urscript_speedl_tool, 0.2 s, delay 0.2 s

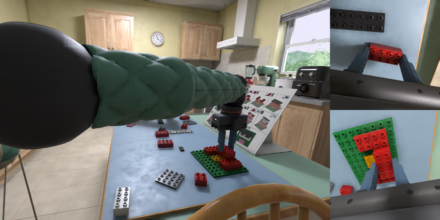R 224 248 523, 0 100 0, 95 0 30, 31. L 26 277 1067, 0 100 0, 2 0 100, 63. Camera 309, 1 22 97, 100 -3 0

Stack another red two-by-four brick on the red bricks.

speedl(in_tool([-0.002, 0.002, -0.033, 0.00, 0.00, 0.00]), a=5) # right
rq_move(206) # right
speedl(in_tool([-0.004, 0.000, 0.003, 0.00, 0.00, 0.00]), a=5) # left
rq_move(133) # left
